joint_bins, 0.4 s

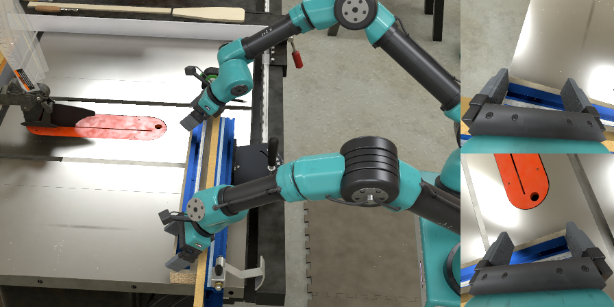R joints 6 47 78 132 -16 37, 810 -257 62, 66 -2 -75, -11 -99 -7, 94. L joints 4 43 85 118 -19 57, 767 255 63, 63 7 -77, 21 -97 9, 94. Camera 522 1397 1350, 8 -76 -65, -99 -13 3

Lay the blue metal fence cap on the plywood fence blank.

132 127 128 137 129 116 255 132 126 129 134 130 119 255
